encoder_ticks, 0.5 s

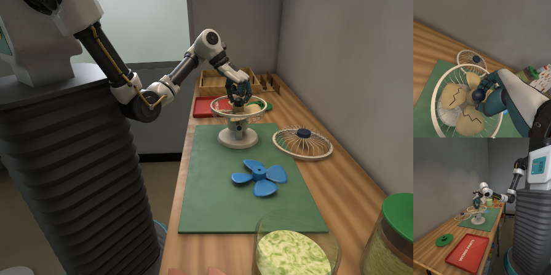R joints 15 6 101 -30 -102 62, 439 -359 177, 0 0 -100, 29 -96 -1, 24, tips 16 26 124, 24 67 126, 6 65 125, -10 40 64, -21 39 57. Torso joints 433. Base. Camera -258 -802 490, 66 57 -49, 63 -77 -5
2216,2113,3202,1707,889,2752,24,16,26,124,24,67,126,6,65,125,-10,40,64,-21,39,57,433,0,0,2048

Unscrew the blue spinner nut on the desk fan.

2058,2376,3380,2221,1128,2339,9,16,38,121,23,59,124,6,59,123,-10,40,60,-21,40,54,433,0,0,2048
